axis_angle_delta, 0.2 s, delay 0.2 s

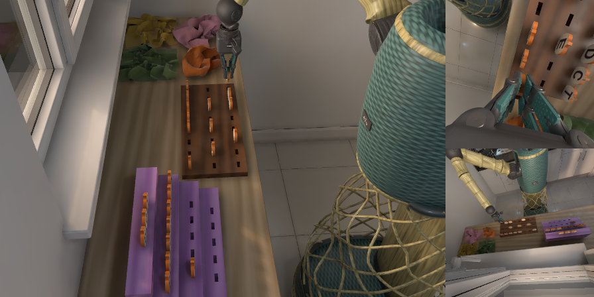R 515 -478 107, 0 0 -100, 100 -2 0, 7. Camera 669 877 1026, -7 -72 -69, -100 9 1

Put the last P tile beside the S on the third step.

position: 2.1 9.4 2.9; rotation: -0.14 0.98 0.15 0.3; gripper: 0.0
